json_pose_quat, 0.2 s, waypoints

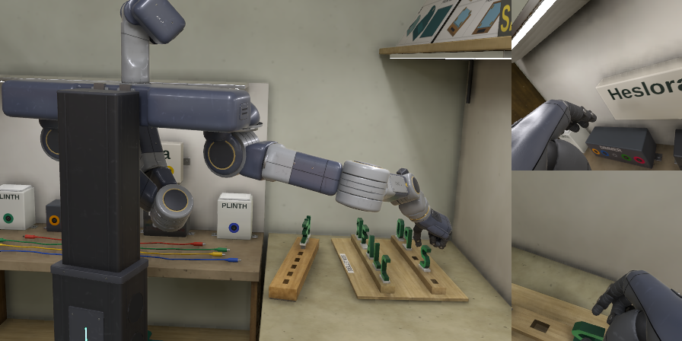R 462 -636 988, 49 17 -86, 32 -95 -1, 18, tips 15 24 124, 15 69 126, 7 43 74, -10 40 66, -21 40 59. L 387 228 1182, 34 20 -92, -53 -77 -36, 96, tips 15 12 123, 21 -106 124, 4 -106 125, -13 -107 122, -28 -104 102. Base. Camera -1126 -643 1462, 94 29 -19, 30 -95 3
{"right": {"position": [0.462, -0.636, 0.988], "rotation": [0.046, -0.951, -0.156, -0.263], "gripper": 0.018, "thumb": [0.015, 0.024, 0.124], "index": [0.015, 0.069, 0.126], "middle": [0.007, 0.043, 0.074], "ring": [-0.010, 0.040, 0.066], "little": [-0.021, 0.040, 0.059]}, "left": {"position": [0.387, 0.228, 1.182], "rotation": [0.149, -0.932, 0.304, -0.133], "gripper": 0.096, "thumb": [0.015, 0.012, 0.123], "index": [0.021, -0.106, 0.124], "middle": [0.004, -0.106, 0.125], "ring": [-0.013, -0.107, 0.122], "little": [-0.028, -0.104, 0.102]}, "base": [0.000, 0.000, 0.000]}

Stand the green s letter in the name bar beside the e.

{"right": {"position": [0.466, -0.635, 0.977], "rotation": [0.041, -0.951, -0.153, -0.264], "gripper": 0.012, "thumb": [0.015, 0.027, 0.124], "index": [0.015, 0.064, 0.126], "middle": [0.007, 0.043, 0.073]}}
